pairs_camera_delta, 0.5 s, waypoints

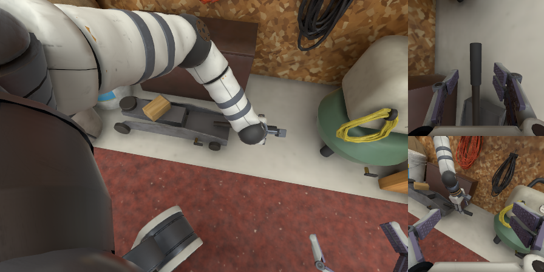R 280 181 371, -12 -84 54, 93 -28 -24, 120. L 213 -26 712, 39 -7 92, -9 99 11, 66. Camera 768, 0 -48 -88

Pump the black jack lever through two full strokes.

R: position x=+0 y=+0 z=+0 | L: position x=+25 y=-4 z=+60
